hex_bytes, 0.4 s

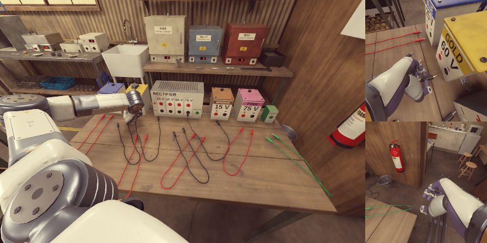R 522 242 107, 4 86 51, 100 0 -9, 22, tips 15 29 124, 21 65 126, 4 65 125, -12 66 122, -28 68 109. L -264 510 622, 27 83 48, 96 -28 -4, 1, tips 18 -34 106, 19 -56 108, 6 -44 64, -10 -41 57, -21 -41 52. Base. Head 39 41. Camera 545, 0 66 75, 100 0 0

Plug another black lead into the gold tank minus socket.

800800800800800800C6F8008008008008008008008008008008008008008008008057DB7F17E1809813FFF8008008008008008008007F37ED7FF7F27F37FC7F57E9800800800800800
